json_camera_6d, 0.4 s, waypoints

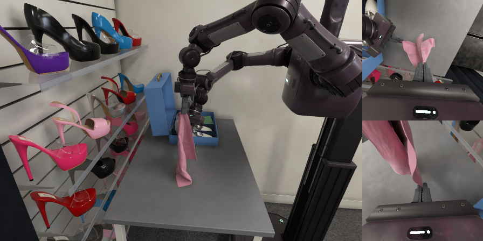R 27 82 1021, -31 95 -5, -84 -25 49, 2. L 11 -40 832, -9 90 42, 7 42 -90, 2. Base. Camera 629, 2 -91 -42
{"right": {"position": [0.027, 0.082, 1.021], "rotation": [-0.447, -0.196, -0.873, -0.839, -0.246, 0.485], "gripper": 0.002}, "left": {"position": [0.011, -0.040, 0.832], "rotation": [0.994, 0.054, 0.099, 0.067, 0.424, -0.903], "gripper": 0.002}, "base": [0.000, 0.000, 0.000]}

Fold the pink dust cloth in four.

{"right": {"position": [0.017, 0.035, 1.028], "rotation": [-0.466, -0.027, -0.884, -0.857, -0.235, 0.459], "gripper": 0.000}, "left": {"position": [0.005, -0.031, 0.813], "rotation": [0.968, 0.214, -0.131, -0.211, 0.408, -0.889], "gripper": 0.000}, "base": [0.000, 0.000, 0.000]}
